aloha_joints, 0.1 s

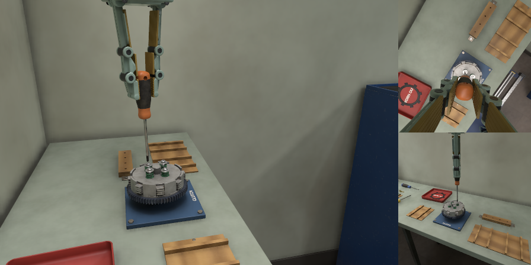R joints 1 34 95 0 51 24, 823 -16 275, 0 0 -100, -43 -90 0, 31. Torso joints 153. Base. Camera 429 524 395, 42 -85 -32, -90 -44 0
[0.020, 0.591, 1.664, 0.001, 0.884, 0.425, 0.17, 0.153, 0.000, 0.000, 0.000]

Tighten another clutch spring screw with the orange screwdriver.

[0.020, 0.590, 1.665, 0.003, 0.884, 0.067, 0.12, 0.153, 0.000, 0.000, 0.000]
